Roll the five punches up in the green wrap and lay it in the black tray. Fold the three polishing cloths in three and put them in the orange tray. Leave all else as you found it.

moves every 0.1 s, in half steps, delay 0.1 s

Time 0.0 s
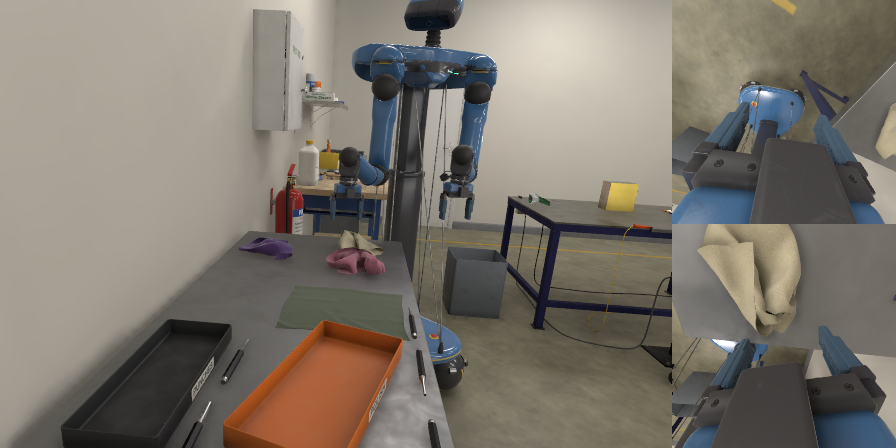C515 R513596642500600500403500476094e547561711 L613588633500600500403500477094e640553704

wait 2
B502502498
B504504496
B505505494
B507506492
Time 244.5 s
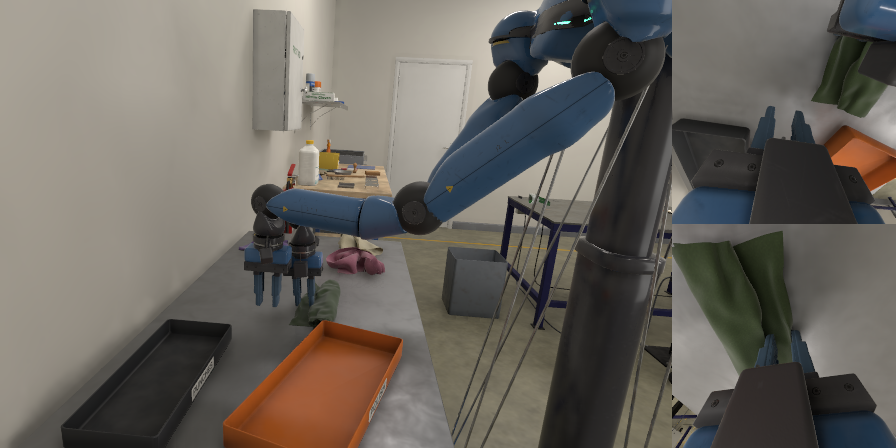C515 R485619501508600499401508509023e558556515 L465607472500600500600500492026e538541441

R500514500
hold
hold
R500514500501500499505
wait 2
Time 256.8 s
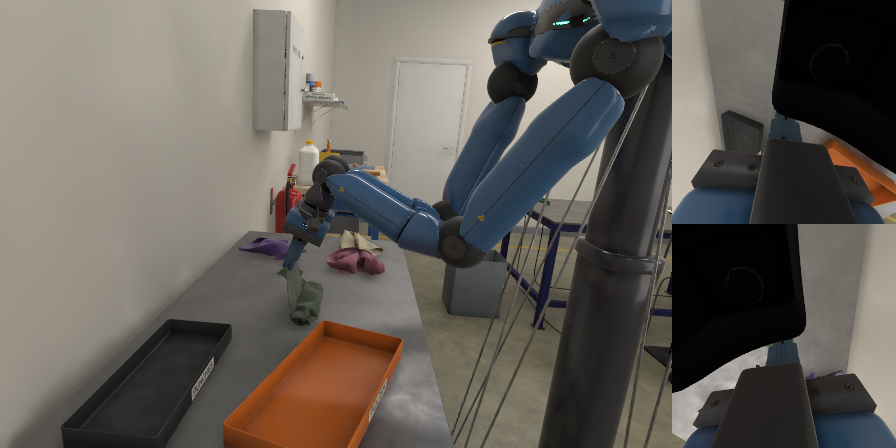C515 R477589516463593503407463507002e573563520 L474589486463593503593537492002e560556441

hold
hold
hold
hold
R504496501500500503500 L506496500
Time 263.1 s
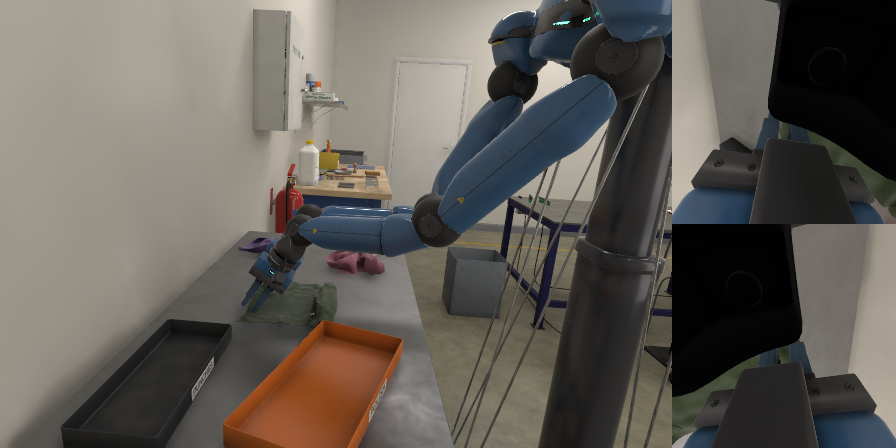C515 R453617518447585504415447507018e563559520 L450617488448585504585553493018e547547446

R497476500 L496478499500500500500
R500466500499500496500 L500468500500500497500
R503462500500500492500 L504462499500500494540
R507464507500500489500 L517460497500500489540
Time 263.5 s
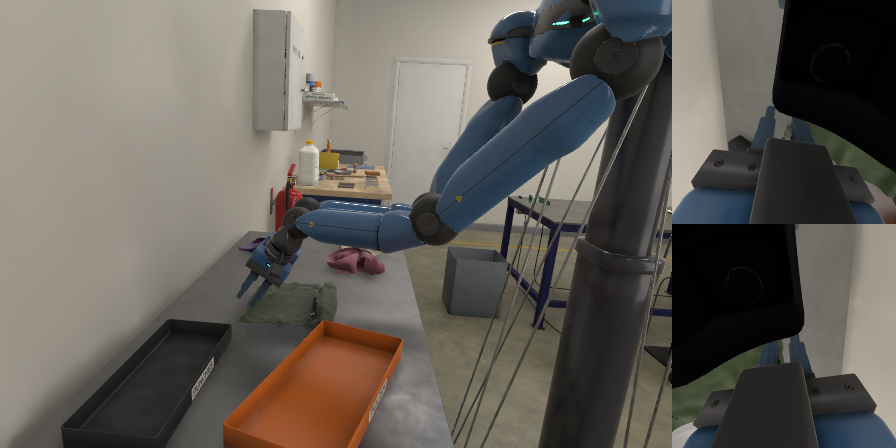C515 R452612518449586504414449507025e562558520 L450612488449586504585552493033e547547445

R514470517498500484500 L535466495500500483530
R523470528498500479500 L558468492498500479500
R532472536498500476500 L575470489497500475500
R536480537498500473500 L585476490498500473500
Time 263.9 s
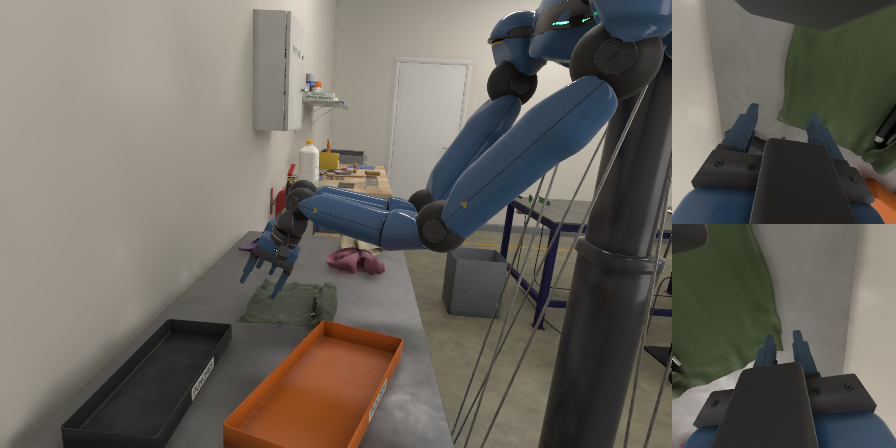C515 R456605523461592503408461508026e560557522 L459604487460592504591540493070e550550444

R536486535499500475500 L586484491498500473500
R536492532500500477500 L586496494498500476500
R536498529498502479500 L586504500497500477500
R533500526498500479500 L589506502497500477500
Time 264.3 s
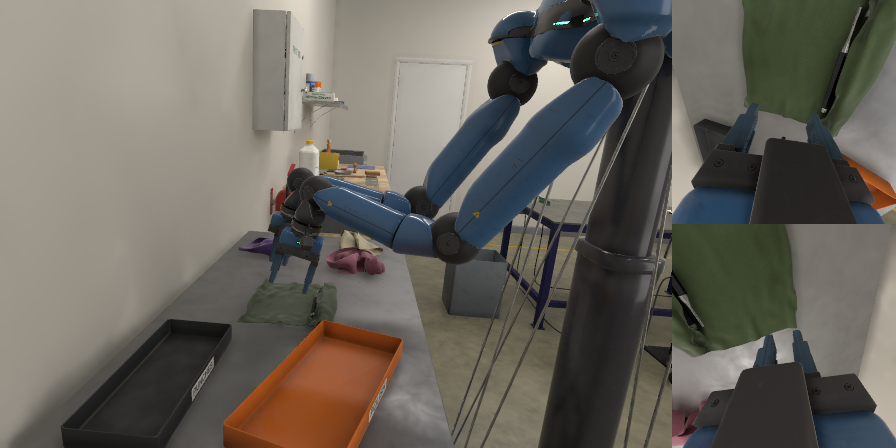C515 R465602531480598502402480508026e556555525 L480601485480598502598520492070e558555441

R533500523498500482500 L585506504498500479500
R527500518498500487500 L571506504500500483500
R519500512500500492500 L550504503500500489500
R509498505500500494500 L526502502498500493500
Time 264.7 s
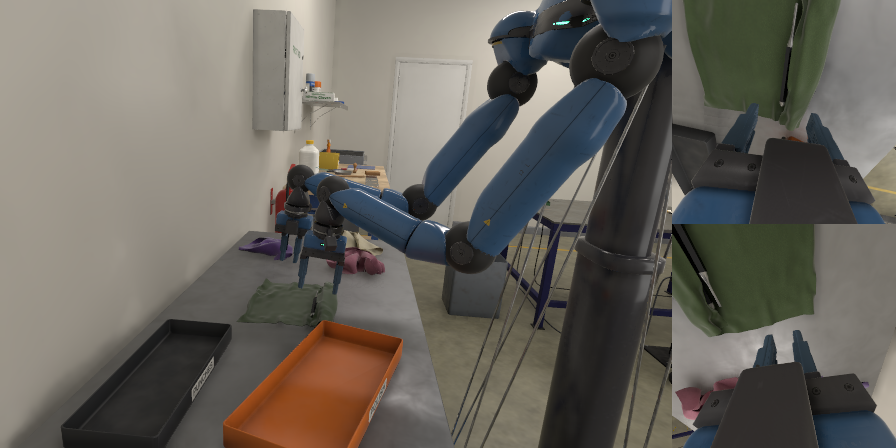C515 R471602535489599501401489508026e556555527 L494602485491600501599509492070e563558439

hold
R500500500 L500500500
hold
L500500503500500500506
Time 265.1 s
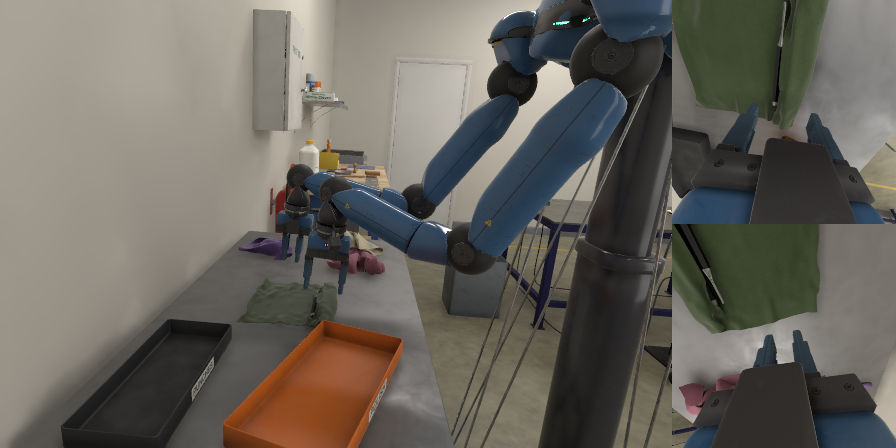C515 R471602535491600500401491508026e555554527 L496602486493600501599507492070e564558439

L503510520500500497500
L504522537500500492500
L504532548498500490500
L504536551500500492500
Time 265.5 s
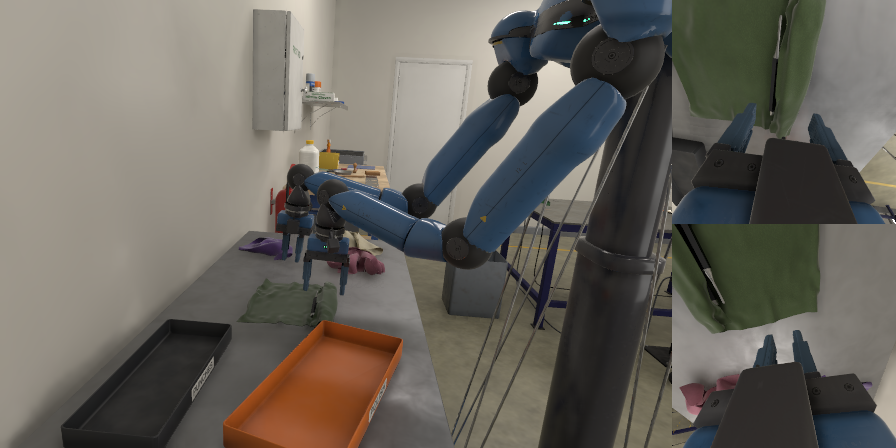C515 R472602535491600501401491508026e556554527 L496606491497600500600503492076e562557442

L504532537
L502526518501500499500
L503522508
L501520504
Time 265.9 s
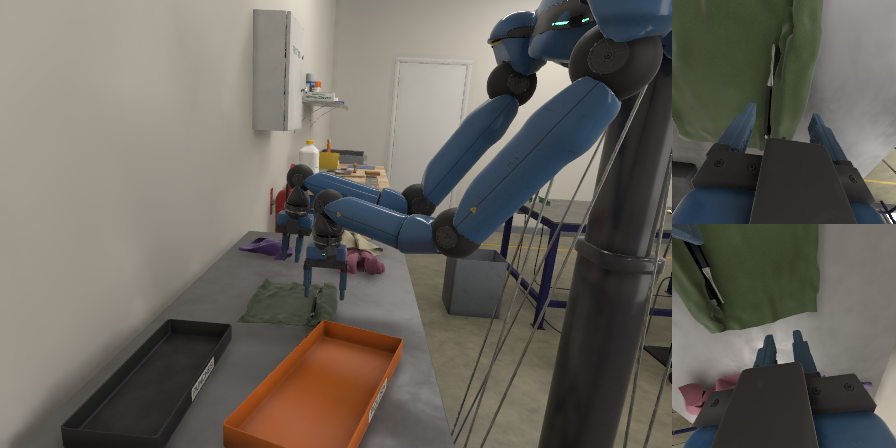C515 R471602535491600501401491508026e556554527 L497613498500600500600500492076e559553447

L500520503
L499522501
L499518501
L500514500
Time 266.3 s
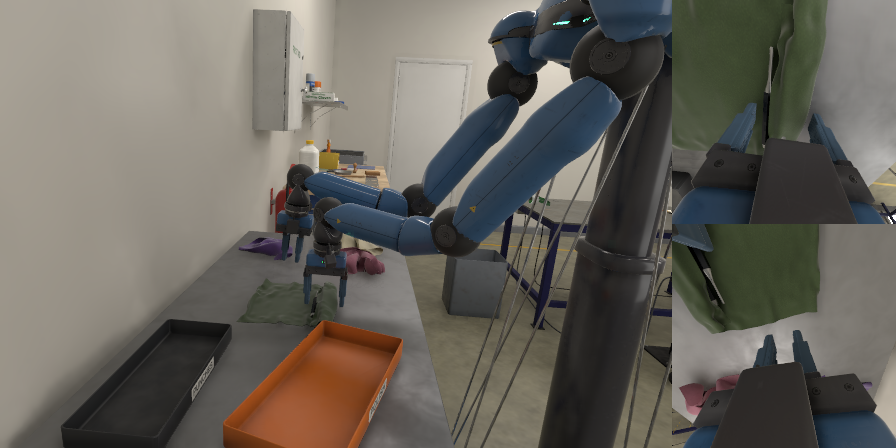C515 R471602535491600501401491508026e556554527 L497618498500600500600500492076e558553448

hold
hold
hold
L503500500500500500495
L503500500500500500491
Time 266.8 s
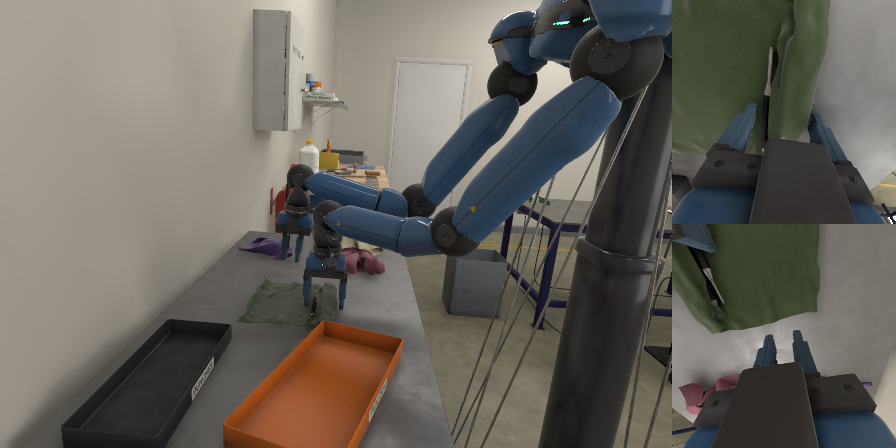C515 R471602535491600501401491508026e556554527 L497619498500600500600500492076e558553448

L503500500
L503500500500500500486
hold
L503498500500500500482
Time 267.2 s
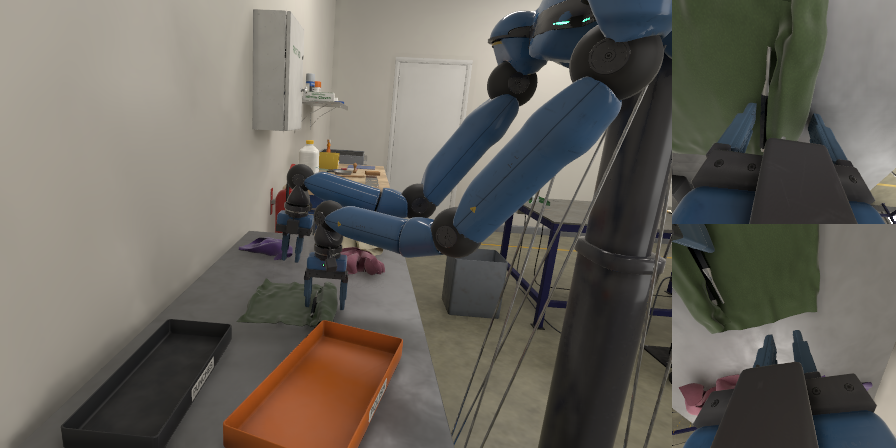C515 R471602535491600501401491508026e556554527 L497619498500600500600500492076e559553447

L503498500
L503500500500500500477
L503500500
L503500500500500500495
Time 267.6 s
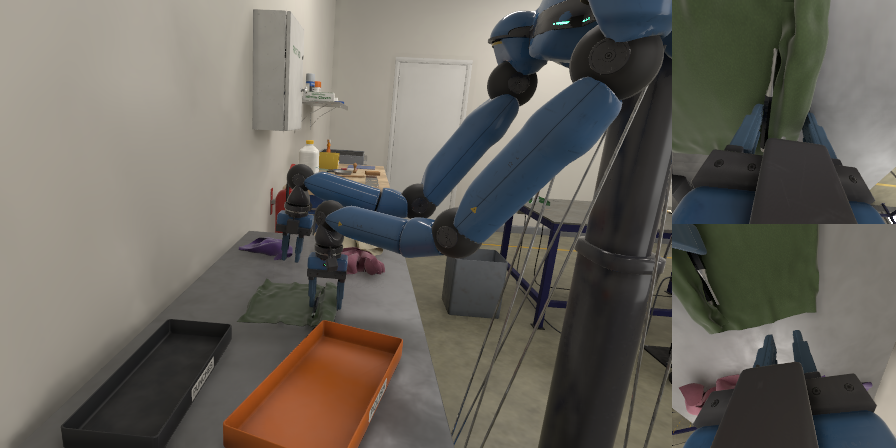C515 R471602535491600501401491508026e556554527 L498619498500600500600500492054e559553447

L503498500
L503498500500500500494
L503498500
L504500499
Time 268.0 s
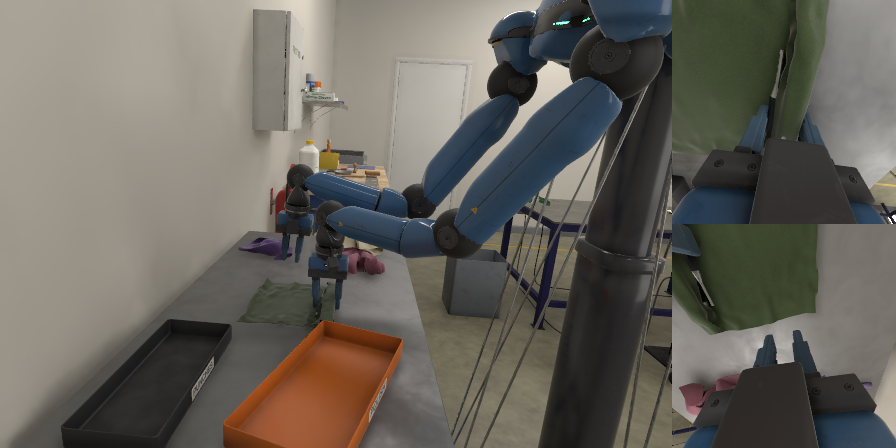C515 R471602535491600501401491508026e556554527 L498619498500600500600500492045e559554447

hold
hold
hold
hold
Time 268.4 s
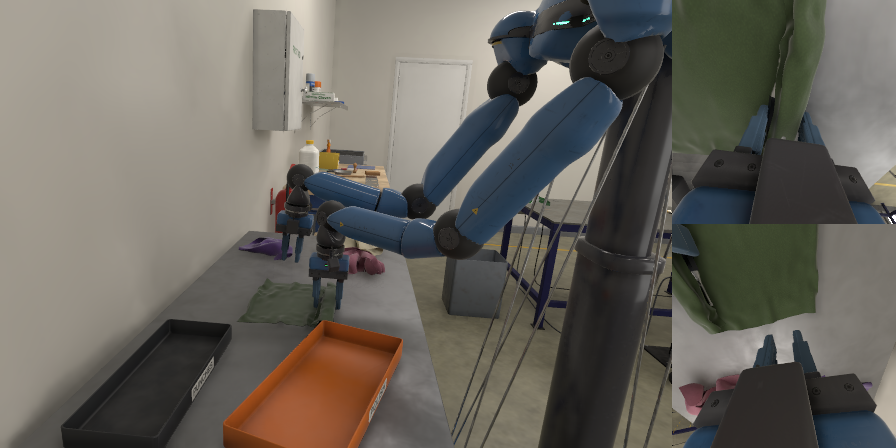C515 R471602535491600501401491508026e556554527 L499619498500600500600500492045e560554447

hold
L500500500500500500497
hold
L503498500500500500495
hold
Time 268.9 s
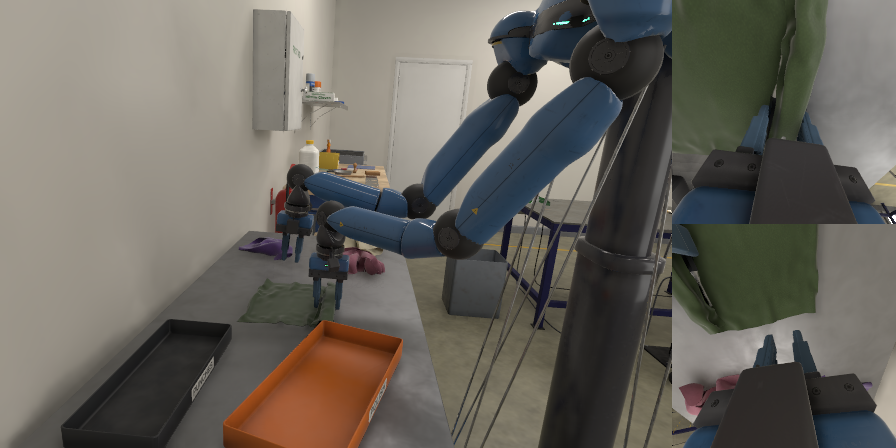C515 R471602535491600501401491508026e556554527 L499619498500600500600500492041e560554447

L503498500500500500497
hold
L503500500500500500495
hold
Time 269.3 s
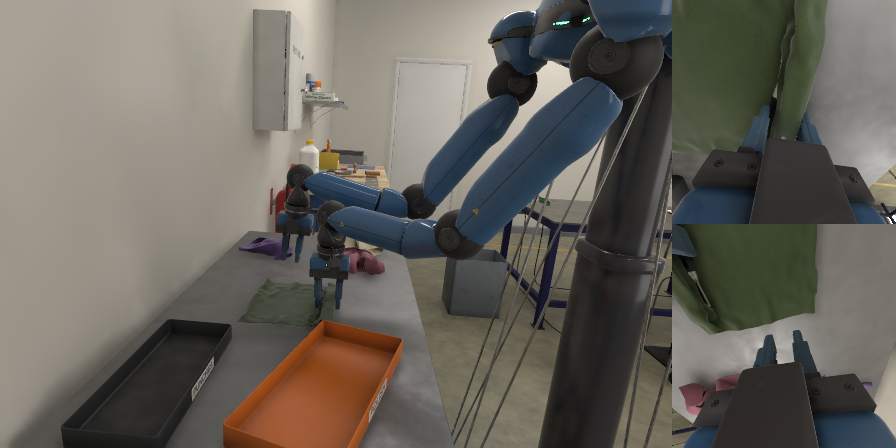C515 R471602535491600501401491508026e556554527 L499619498500600500600500492039e560554447

L503500500
hold
L501500499
L501500499500500500507
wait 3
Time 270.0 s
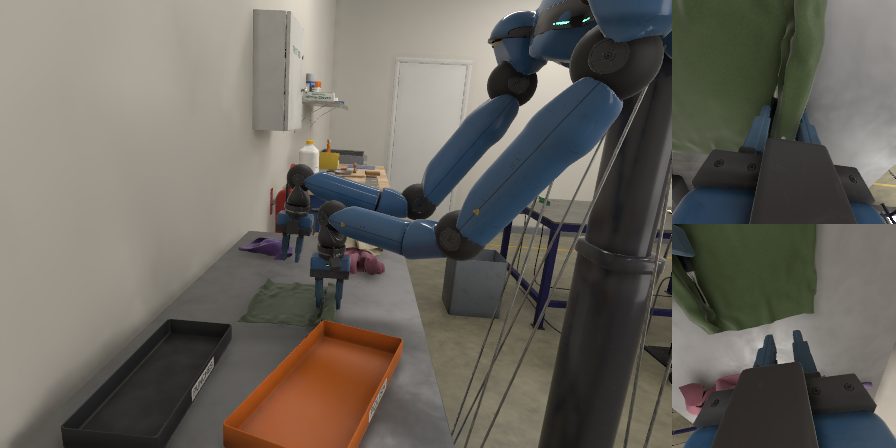C515 R471602535491600501401491508026e556554527 L499619498500600500600500492038e560554447

hold
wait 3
R501500499 L507500498
R501502499 L516500498
R501504496501500499500 L527500498
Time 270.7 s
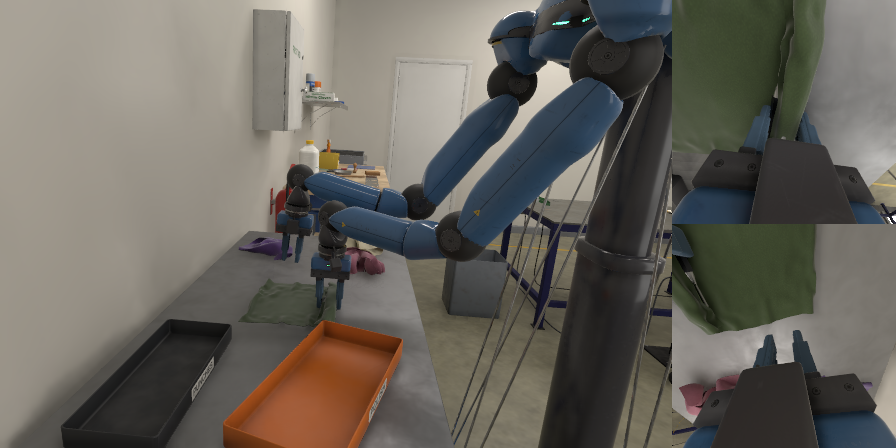C515 R471602535491600501401491508026e556554527 L500619498500600500600500492038e561555446

R503504494500500497500 L535500498
R504504493 L542500496
R504506493500500497500 L545500496
R504506493 L544500498
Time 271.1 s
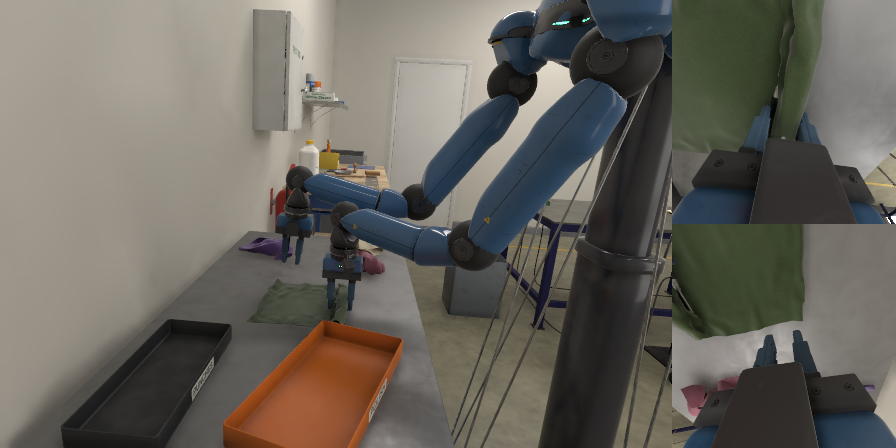C515 R472604534493600501401493508026e555554527 L508619497500600500600500492038e566558444

R503504494500500497500 L538500498
R501504496 L530502498
R500502497 L520502500
L510500498
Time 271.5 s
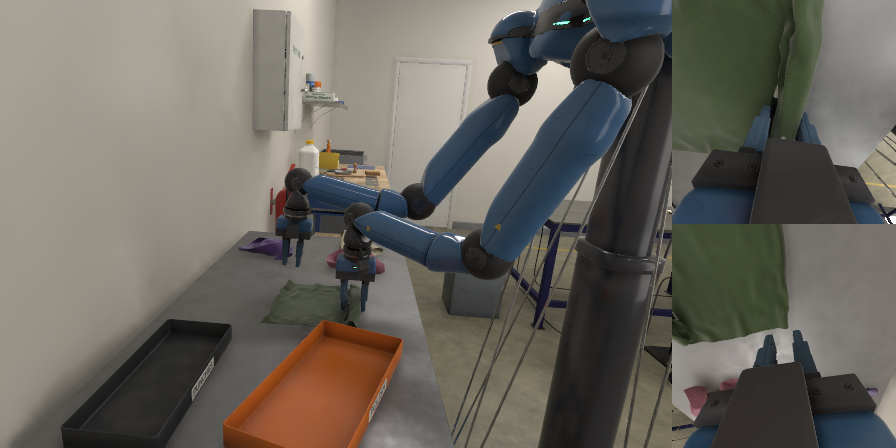C515 R472605533495600501401494508026e555554526 L516619497500600500600500492038e572561441

hold
hold
L500500500500500500510
L500500500499500501509
hold
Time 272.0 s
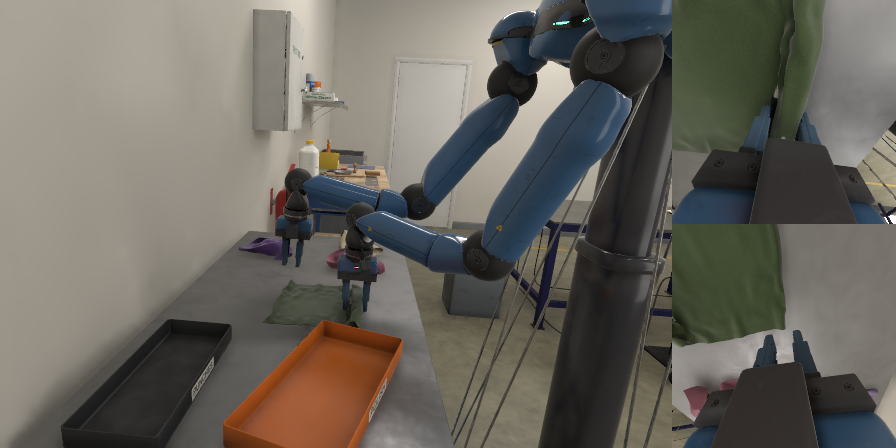C515 R472605533495600501401494508026e555554526 L516619497500600500600500492038e573561440

L501498501
R501500499499500499500 L500482500
R501502499500500497500 L499466499
R499502499 L500458497
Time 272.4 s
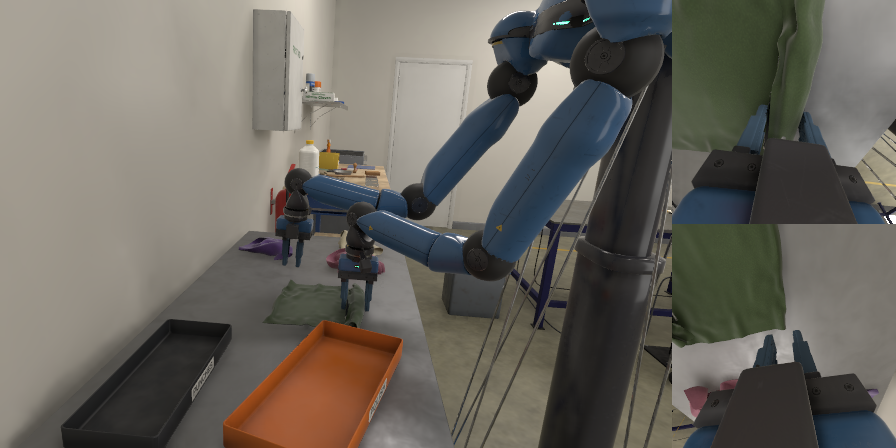C515 R472605532495600500400495508026e555554526 L516618497499600500600500492047e573561440

R497502497500500497500 L496456496499500499479
R497502494 L480466489
R497504492500500497500 L457478481
R497508489499500496500 L433486472
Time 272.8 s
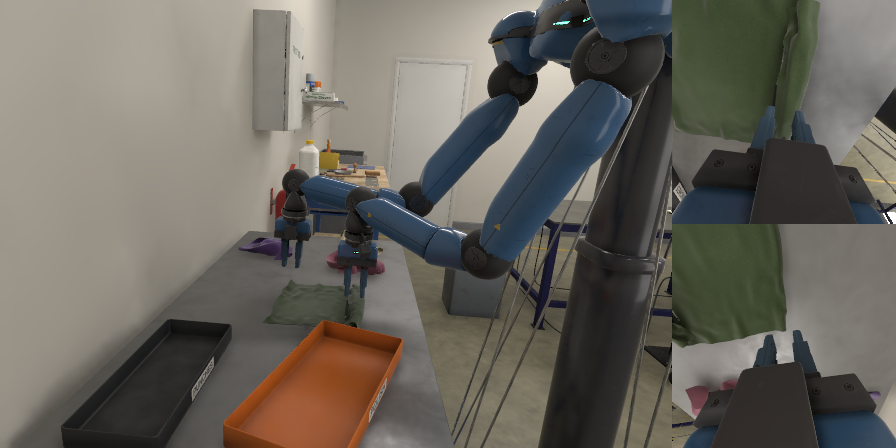C515 R472606532497600500400497508026e553553526 L513608495500600499600500492026e570560441

R497510486499500496500 L413488466
R497512483 L405492467
R495512482501500499500 L408496472
R497512480 L412502482
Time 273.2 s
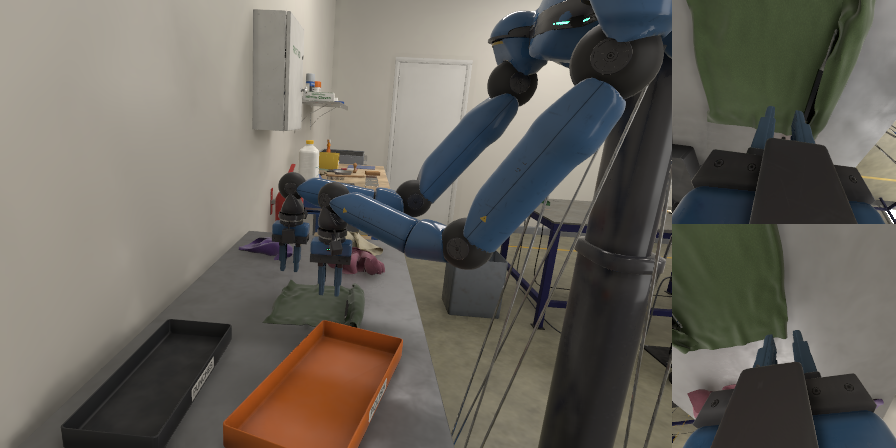C515 R471608529499600500400500509026e551552525 L497607489500600499600500492026e561556442

R497512475 L415510490
R497516472 L416520495
R497516472 L421526496
R498518476 L436528497501500501500
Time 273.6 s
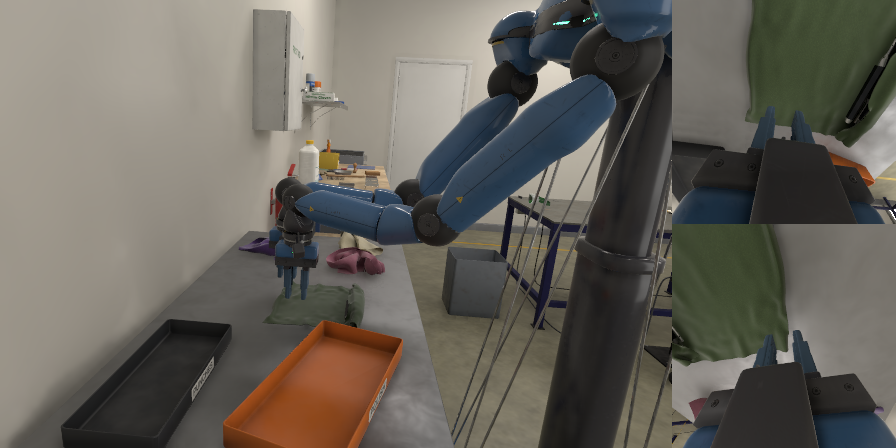C515 R470612523500600500400500509026e550551522 L475610486501600499600499492026e542542447

R500518483 L455528498
R500522492 L476528499
R500522497 L493526502
R501520499 L500522503
